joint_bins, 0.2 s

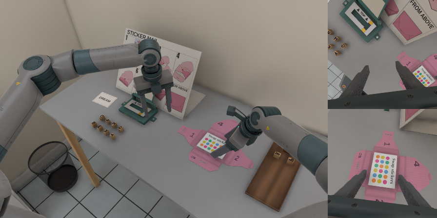R joints 96 56 -110 96 -68 51 -41, 651 -278 35, 16 47 -87, 95 -32 -1, 93. L joints 99 8 -94 73 100 -90 101, 669 -26 140, -1 0 -100, 59 -81 -1, 78. Torso joints 616. Camera 34 -343 845, 65 30 -70, 33 -94 -10

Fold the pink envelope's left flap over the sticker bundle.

112 139 142 125 154 120 95 186 119 109 122 98 125 135 159 132 127
